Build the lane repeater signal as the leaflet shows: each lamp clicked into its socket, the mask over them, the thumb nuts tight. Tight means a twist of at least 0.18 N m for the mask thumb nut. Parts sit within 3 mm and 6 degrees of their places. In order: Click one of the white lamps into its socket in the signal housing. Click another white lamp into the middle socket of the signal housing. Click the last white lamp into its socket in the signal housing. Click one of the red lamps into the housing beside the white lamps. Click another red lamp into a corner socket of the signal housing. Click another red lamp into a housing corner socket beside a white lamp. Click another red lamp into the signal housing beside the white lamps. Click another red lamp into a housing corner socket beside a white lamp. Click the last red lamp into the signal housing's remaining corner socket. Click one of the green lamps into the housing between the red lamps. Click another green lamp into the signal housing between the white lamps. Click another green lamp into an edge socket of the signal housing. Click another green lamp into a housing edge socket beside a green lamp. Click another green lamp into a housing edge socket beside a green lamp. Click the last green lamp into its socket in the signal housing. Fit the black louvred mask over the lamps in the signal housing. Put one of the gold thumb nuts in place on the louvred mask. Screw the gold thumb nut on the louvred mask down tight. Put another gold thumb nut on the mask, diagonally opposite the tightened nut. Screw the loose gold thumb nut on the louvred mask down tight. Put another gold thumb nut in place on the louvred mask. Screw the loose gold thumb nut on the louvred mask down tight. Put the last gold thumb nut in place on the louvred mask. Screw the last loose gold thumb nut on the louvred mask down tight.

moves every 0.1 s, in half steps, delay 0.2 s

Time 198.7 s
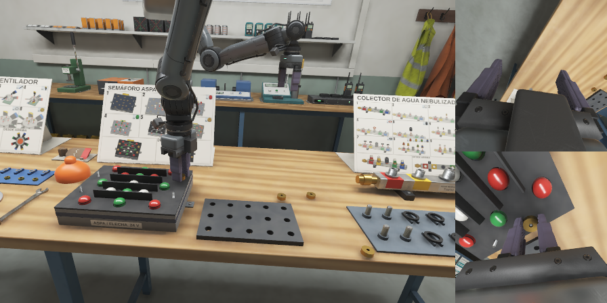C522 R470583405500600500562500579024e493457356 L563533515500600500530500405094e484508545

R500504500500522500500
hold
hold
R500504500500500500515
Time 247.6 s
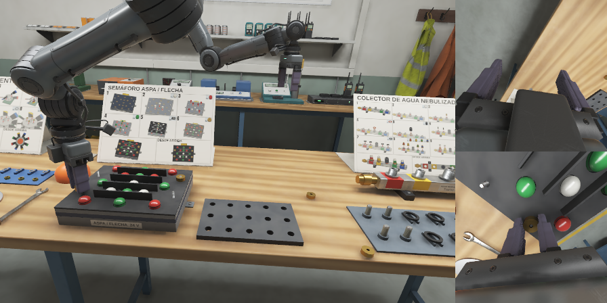C522 R409583387500600499577500436025e473482365 L563533515500600500530500405094e484508545

R500500500500604500500
R500500500501606498500
R500500500500606500500
R500502500500604500500e493492497
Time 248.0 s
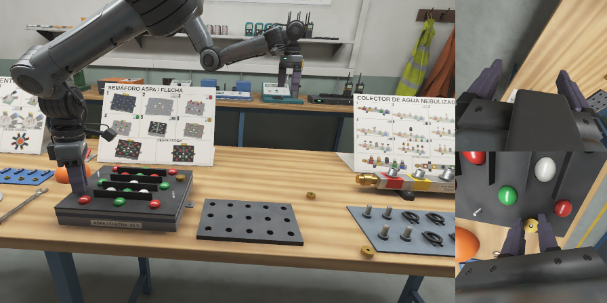C522 R409583387500600500506500400025e470478363 L563533515500600500530500405094e484508545

R500502500500604500500
R500502500500606500500
R500502500500606500500
R500502500500604500500
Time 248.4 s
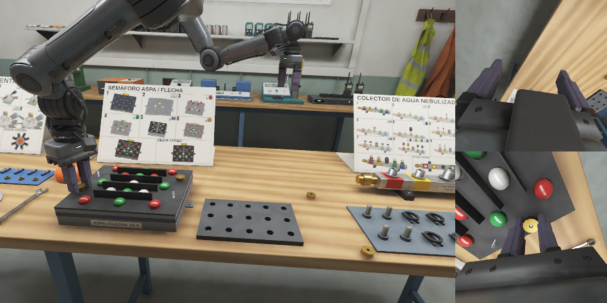C522 R409583387500600500440500420025e468476362 L563533515500600500530500405094e484508545

R500502500500604500500
R500502500500606500500e493492497
R500502500500606500500
R500502500500606500500
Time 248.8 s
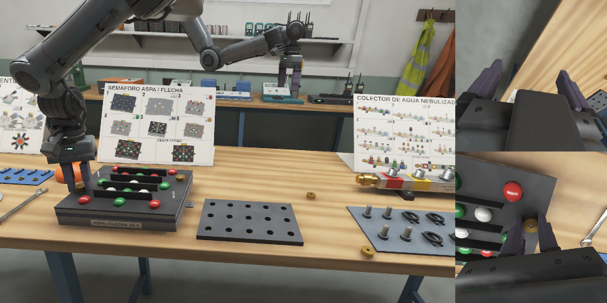C522 R409584387500600500401500488025e466473361 L563533515500600500530500405094e484508545

R500502500500604500500
R500502500500604500500
R500502500500606500500e493494499
R500502500500606500500
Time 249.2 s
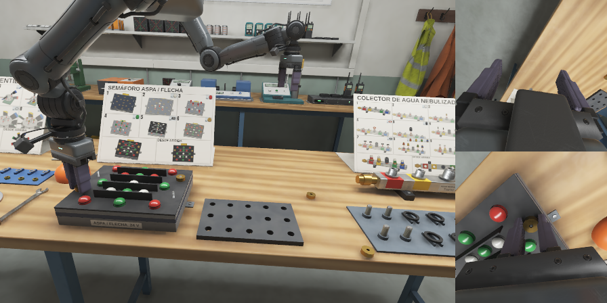C522 R409584387500600500429500570025e463470360 L563533515500600500530500405094e484508545

R500502500500604500500
R500502500500604500500
R500502500500606500500
R500502500500606500500e496496499
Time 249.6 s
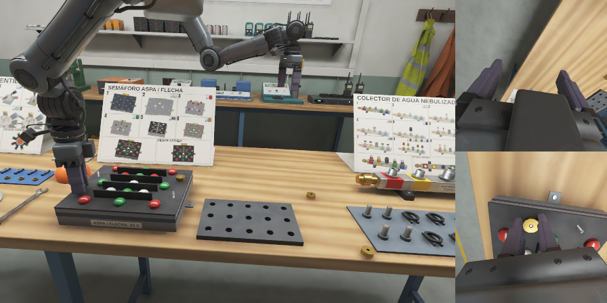C522 R409584387500600500492500600025e461468360 L563533515500600500530500405094e484508545

R500502500500604500500e503504500
R500502500500604500500
R500502500500606500500e500500500
R500502500500582500500
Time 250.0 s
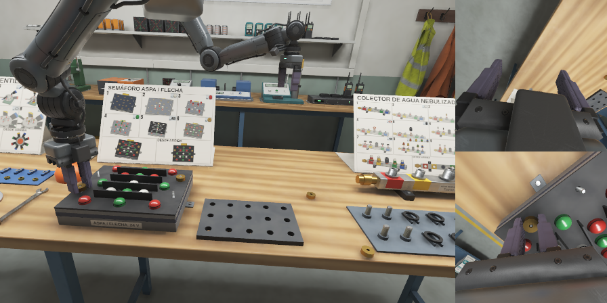C522 R409584387500600500566500575025e460467359 L563533515500600500530500405094e484508545

R500502500500538500500
hold
hold
R500502500500500500514
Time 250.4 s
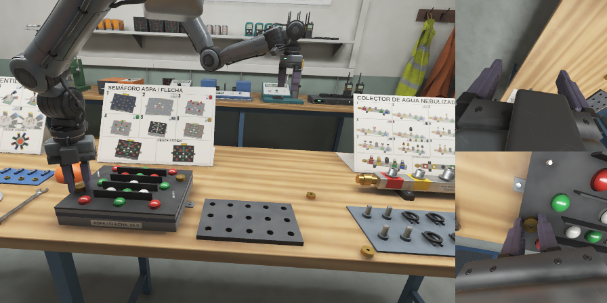C522 R409584387500600500593500537025e460467359 L563533515500600500530500405094e484508545

R500502500500500500509
hold
hold
hold
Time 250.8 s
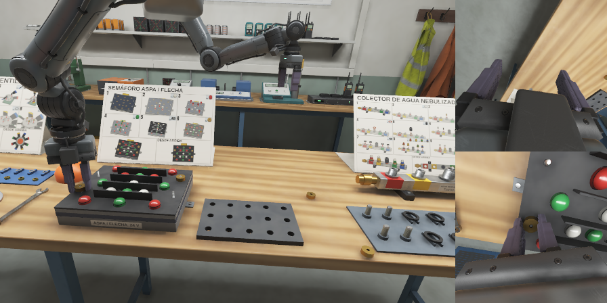C522 R409584387500600500593500536025e460467359 L563533515500600500530500405094e484508545

hold
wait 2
R500500500500492500500
R500500500500454500500e510512503
R500500500500414500500
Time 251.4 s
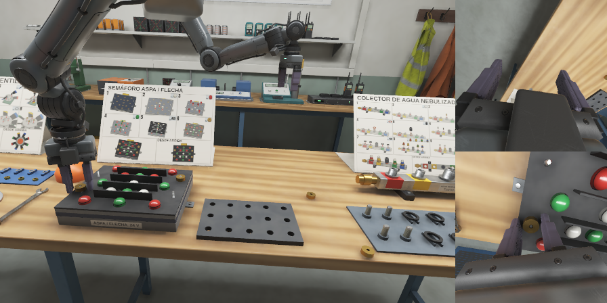C522 R409584387500600500592500538034e460467359 L563533515500600500530500405094e484508545

R502500501500398500500
R498500499499396502500
R500500500500396500500
R502500501500394500500
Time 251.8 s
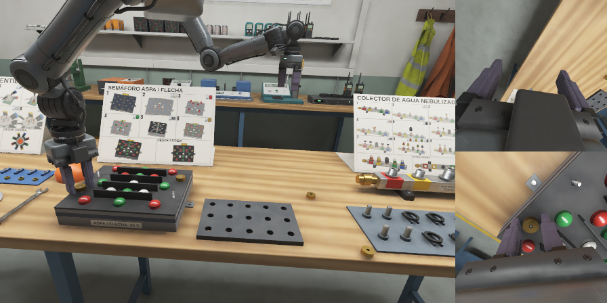C522 R409584387500600500535500594034e463470360 L563533515500600500530500405094e484508545

R500500500500394500500e513516506
R500500500500396500500
R500500500500396500500
R497500500500396500500
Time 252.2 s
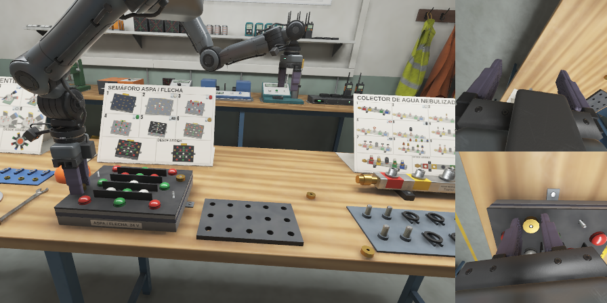C522 R410584387500600500457500590034e465472361 L563533515500600500530500405094e484508545

R500500500500394500500
R500500500500394500500e513516506
R500500500500396500500
R500500500500396500500
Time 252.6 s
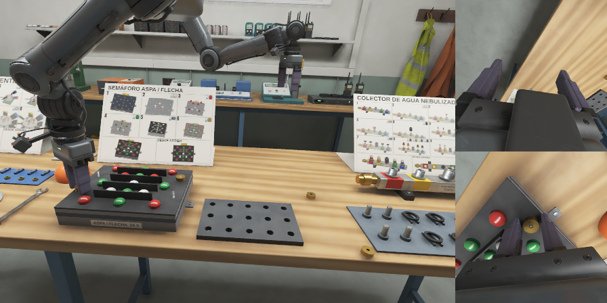C522 R409584387500600500408500540034e467475362 L563533515500600500530500405094e484508545

R500500500498394499500
R502500501498394499500
R499500502500396500500e514516508
R500500500500396500500
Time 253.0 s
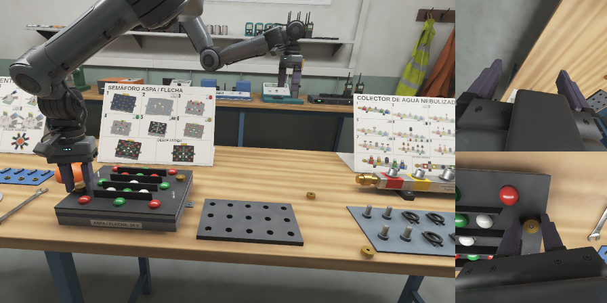C522 R409584387500600500408500462034e469477363 L563533515500600500530500405094e484508545

R500502500500394500500
R498500499500394500500
R501500498500396500500
R500500500500396500500
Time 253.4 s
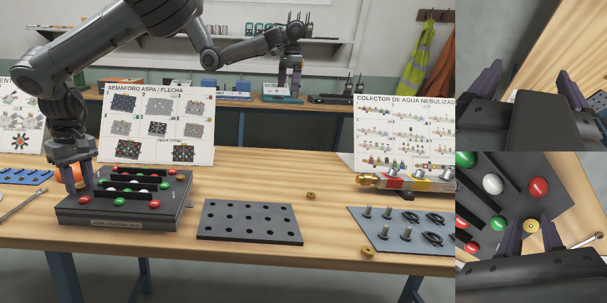C522 R409584387500600500463500407034e472481365 L563533515500600500530500405094e484508545

R500500503500394500500e503506503
R500500500500394500500e497496497
R498500499500396500500
R498500499500402500500
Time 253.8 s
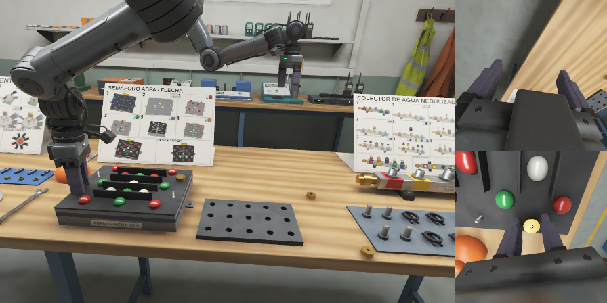C522 R410584387500600500542500409034e472481365 L563533515500600500530500405094e484508545

R502502501500440500500
R502500501500480500500
hold
R500500500500500500466
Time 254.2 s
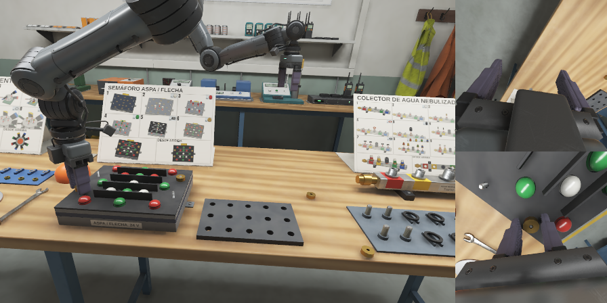C522 R409584387500600500578500438034e473483366 L563533515500600500530500405094e484508545

hold
hold
hold
hold
hold
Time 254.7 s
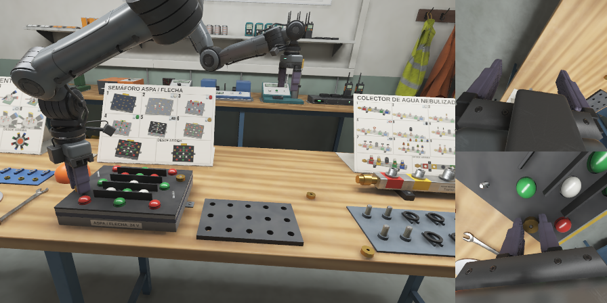C522 R409584387500600500578500438025e473483366 L563533515500600500530500405094e484508545

R500500500500508500500
R500500500500546500500
R500500500500584500500
R500500500500600500500
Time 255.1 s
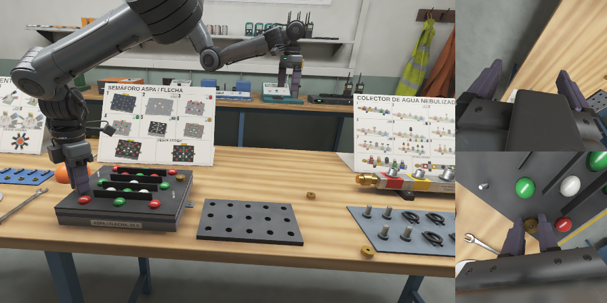C522 R409584387500600500561500421025e473482365 L563533515500600500530500405094e484508545

R500500500500604500500
R500500500500606500500
R500500500500606500500e491490495
R500500500500606500500
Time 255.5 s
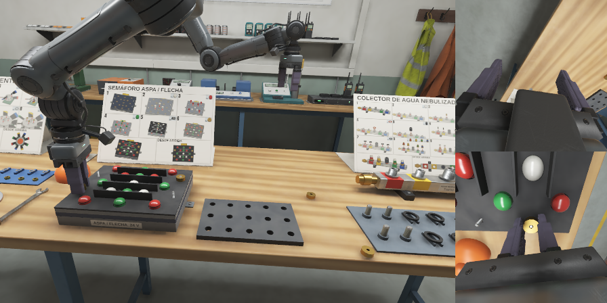C522 R409584387500600500496500400025e470478363 L563533515500600500530500405094e484508545

R500500500500604500500
R500500500500604500500
R500500500500606500500
R500500500500606500500e493492497
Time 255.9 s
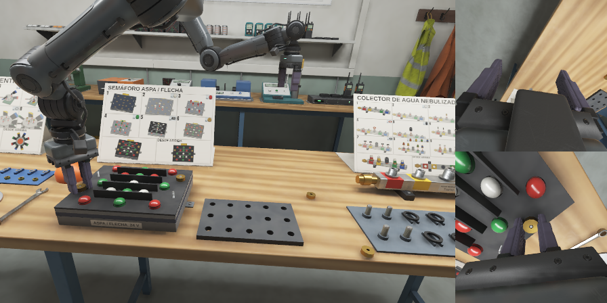C522 R409584387500600500425500433025e468475362 L563533515500600500530500405094e484508545

R500500500500604500500
R500500500500604500500
R500500500500606500500
R500500500500606500500
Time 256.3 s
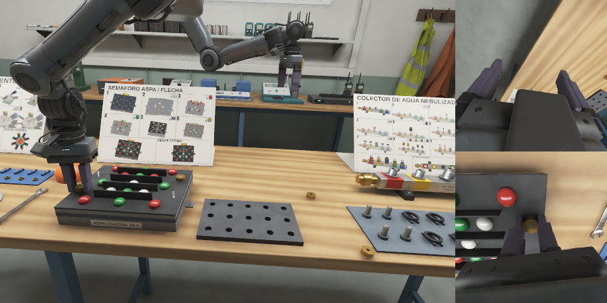C522 R409584387500600500400500508025e466473361 L563533515500600500530500405094e484508545

R500500500500606500500
R500500500500606500500e493492497
R500500500500604500500
R500500500500604500500
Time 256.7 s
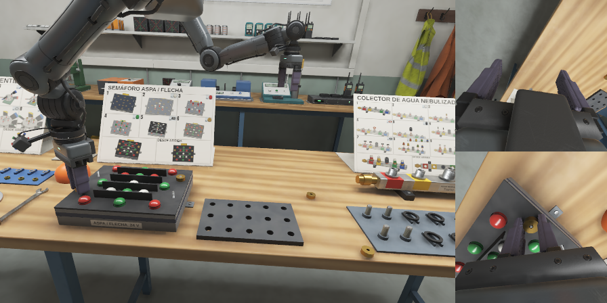C522 R409584387500600500437500578025e463470360 L563533515500600500530500405094e484508545

R500500500500606500500
R500500500500606500500
R500500500500604500500e493492499
R500500500500604500500e502502501
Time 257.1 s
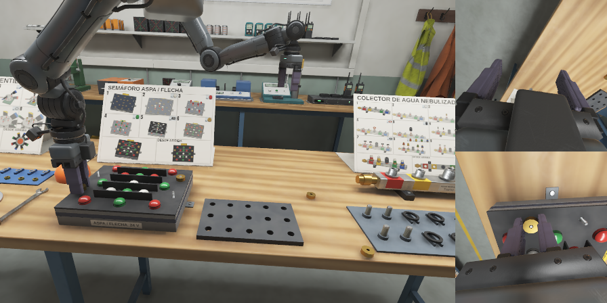C522 R409584387500600500512500599025e460468360 L563533515500600500530500405094e484508545

R500500500500606500500
R500500500500606500500
R500500500500598500500e493494499
R500500500500560500500
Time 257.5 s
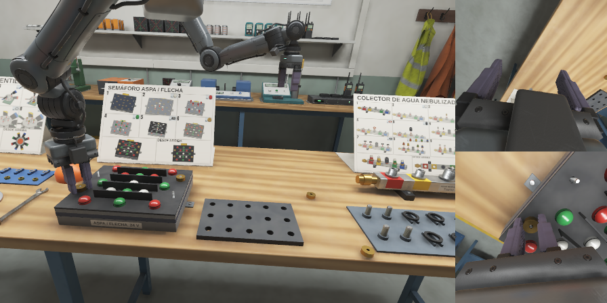C522 R409584387500600500580500560025e459466359 L563533515500600500530500405094e484508545

R500500500500520500500
hold
hold
R500500500500500500514
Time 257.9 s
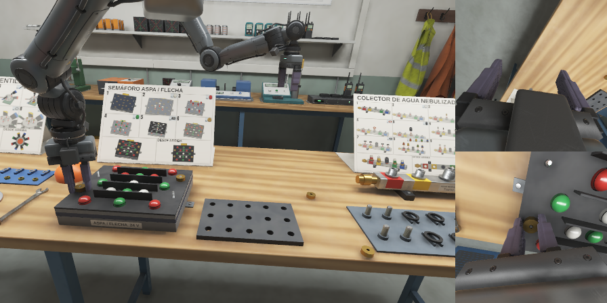C522 R409584387500600500593500537025e459466359 L563533515500600500530500405094e484508545

R500500500500500500509
hold
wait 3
R500500500500492500500
R500500500500456500500
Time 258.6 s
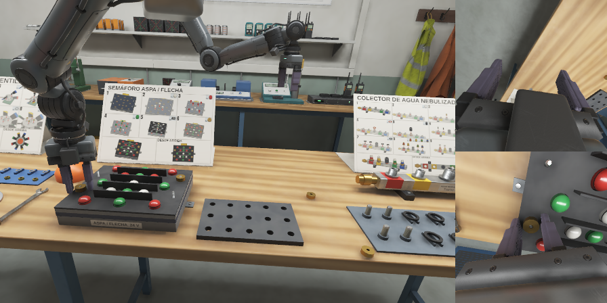C522 R409584387500600500593500537034e459466359 L563533515500600500530500405094e484508545

R500500500500416500500
R501500498500398500500
R501500498500396500500
R500500500500394500500e515516504
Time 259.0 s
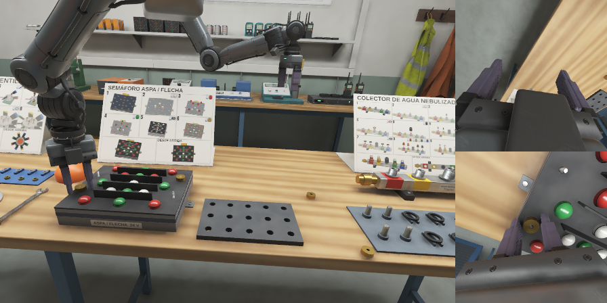C522 R409584387500600500569500572034e461468360 L563533515500600500530500405094e484508545

R500500500500394500500
R502500501500396500500
R500500500500396500500
R500500500500394500500
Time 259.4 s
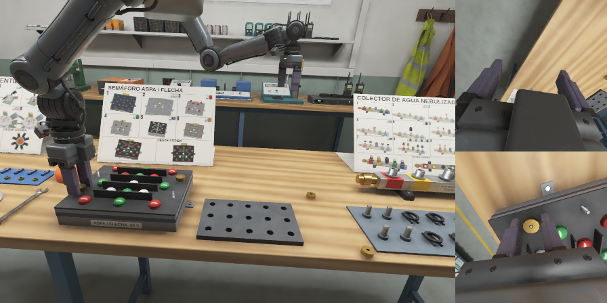C522 R409584387500600500495500600034e463470360 L563533515500600500530500405094e484508545

R499500502500394500500
R500500500500396500500e513516506
R500500500500396500500
R502500501500394500500
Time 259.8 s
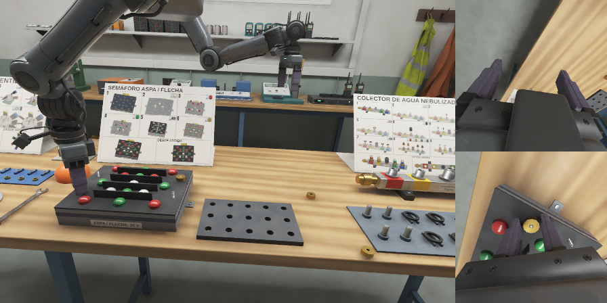C522 R409584387500600500425500566034e466473361 L563533515500600500530500405094e484508545

R500500500500394500500
R500500500498396499500
R500500500498396499500e509516508
R499500502500394500500
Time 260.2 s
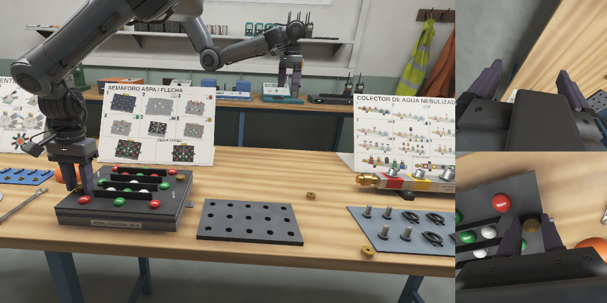C522 R410584387500600500400500491034e468475362 L563533515500600500530500405094e484508545

R500500500500396500500
R498500499500396500500
R500500500500394500500
R502500501500394500500e514518508
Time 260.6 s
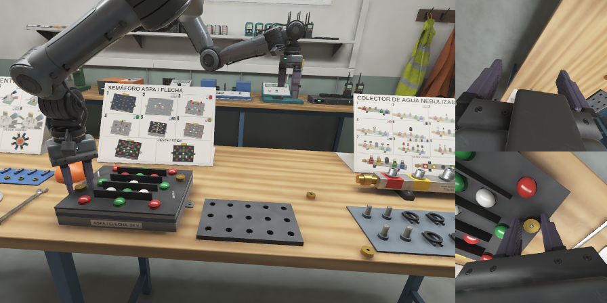C522 R409584387500600500437500422034e470478363 L563533515500600500530500405094e484508545

R500500500500396500500
R500500500500396500500
R498500499500396500500e502502501
R500500500500396500500
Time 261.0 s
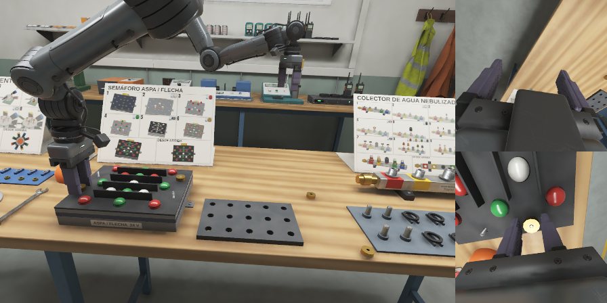C522 R410584387500600500513500401034e472481365 L563533515500600500530500405094e484508545

R498498499500402500500
R502500501500438500500
hold
hold
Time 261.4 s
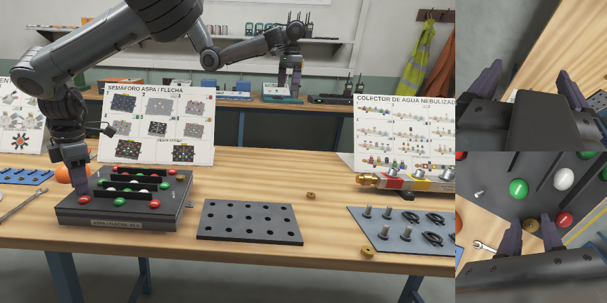C522 R409584387500600500578500437034e473482366 L563533515500600500530500405094e484508545

R500500500500500500466
hold
hold
hold
hold
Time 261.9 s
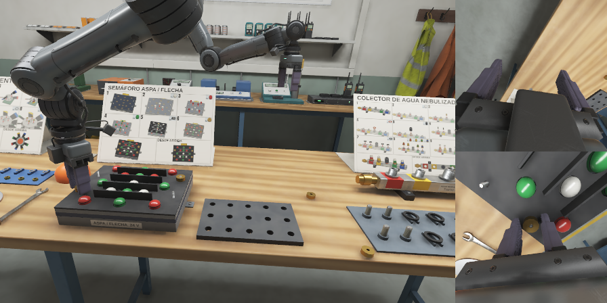C522 R409584387500600500579500438028e473482366 L563533515500600500530500405094e484508545

hold
R500500500500508500500
R500500500500546500500
R500500500500584500500
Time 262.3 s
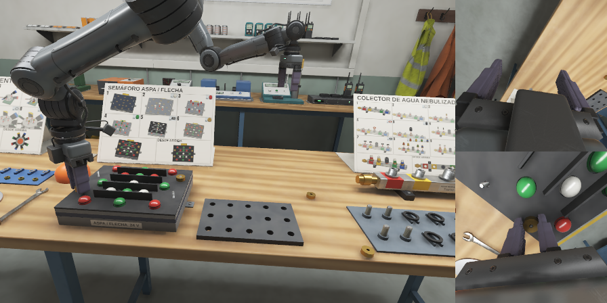C522 R409584387500600500577500436025e473482366 L563533515500600500530500405094e484508545

R500500500500602500500
R500500500500606500500
R500500500500604500500e494490495
R500500500500604500500
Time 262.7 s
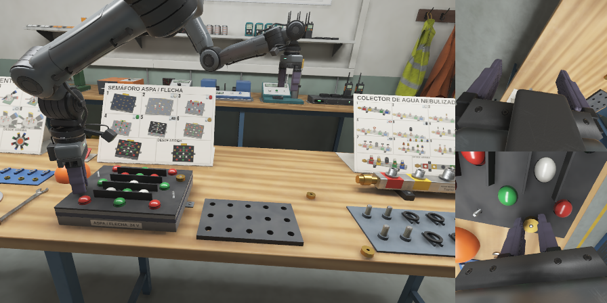C522 R409584387500600500506500400025e471479364 L563533515500600500530500405094e484508545

R500500500500606500500
R500500500500606500500
R500500500500606500500
R500500500500604500500
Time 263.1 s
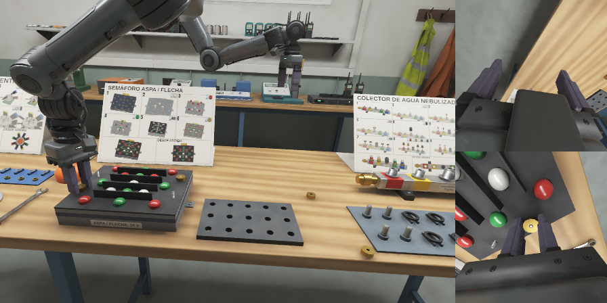C522 R409584387500600500432500426025e468476362 L563533515500600500530500405094e484508545

R500500500500604500500e491494498
R500500500500606500500
R500500500500606500500
R500500500500606500500
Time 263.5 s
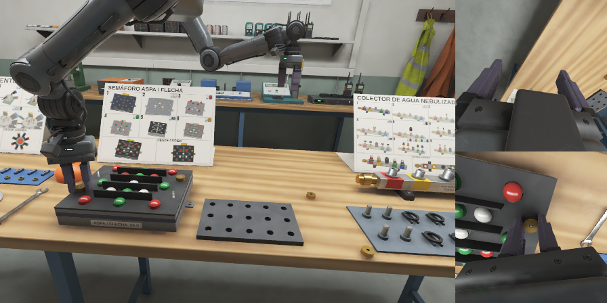C522 R409584387500600500401500488025e466474361 L563533515500600500530500405094e484508545

R500502500500604500500
R500502500500604500500
R500502500500606500500e494492498
R500502500500606500500
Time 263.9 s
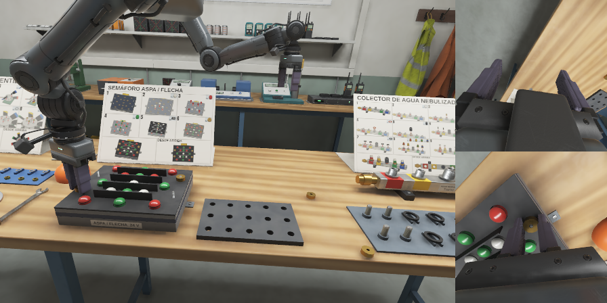C522 R409584387500600500422500563025e464471360 L563533515500600500530500405094e484508545

R500502500500606500500
R500502500500606500500
R500502500500604500500
R500502500500604500500
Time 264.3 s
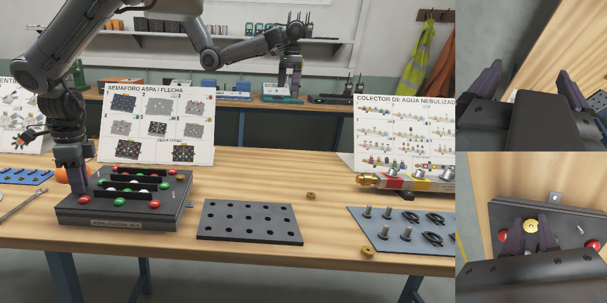C522 R409584387500600500492500600025e461468360 L563533515500600500530500405094e484508545

R500502500500606500500e498498499
R500502500500604500500e504506501
R500502500500604500500
R500502500500598500500
